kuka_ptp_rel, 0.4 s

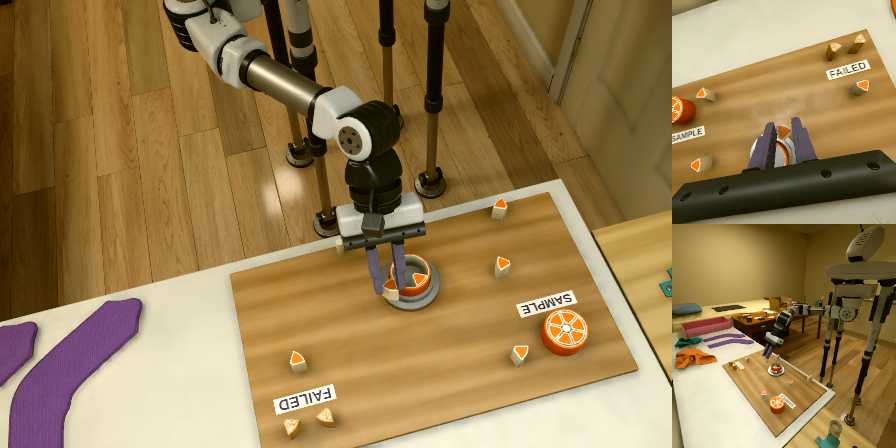R joints 84 87 -87 112 -114 69 42, 764 -247 115, 53 -12 -84, -20 -98 1, 21. Torso joints 577. Camera 1145 -407 963, -50 13 -85, 37 92 -8

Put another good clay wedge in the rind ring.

PTP_REL {A1 0.55, A2 -0.50, A3 -0.98, A4 4.65, A5 -1.54, A6 0.75, A7 2.83}
GRIP(19.4)
